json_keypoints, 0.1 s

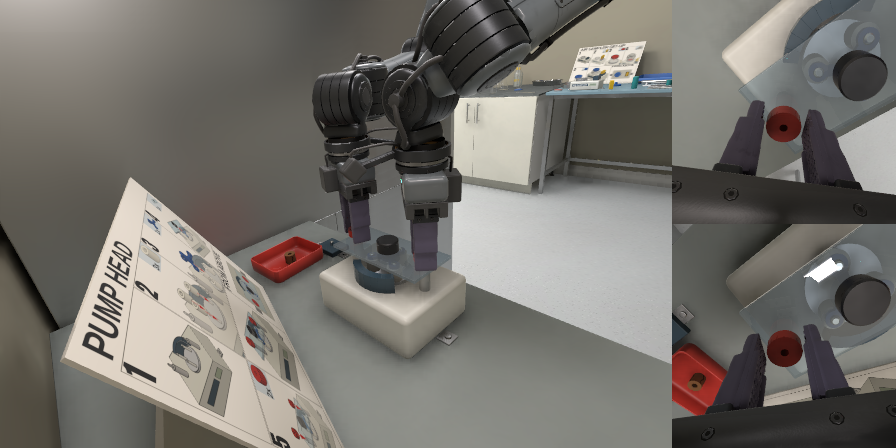R 616 -65 948, 0 0 -100, 41 91 0, 35. L 616 71 949, 0 0 -100, -73 -69 0, 35. Base. Camera 963 338 1199, -55 -73 -41, -76 64 -12
{"right": {"points": [615.6, -64.7, 1067.6, 604.4, -89.9, 947.6, 627.2, -39.4, 947.7]}, "left": {"points": [616.2, 71.5, 1069.3, 596.3, 52.3, 949.3, 636.4, 90.3, 949.3]}, "base": [0.0, 0.0, 0.000]}

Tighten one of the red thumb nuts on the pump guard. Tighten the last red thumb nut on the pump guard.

{"right": {"points": [615.9, -64.7, 1068.0, 618.3, -92.2, 948.0, 613.7, -37.0, 948.1]}, "left": {"points": [616.4, 71.5, 1069.2, 608.3, 45.1, 949.2, 624.7, 97.9, 949.2]}}
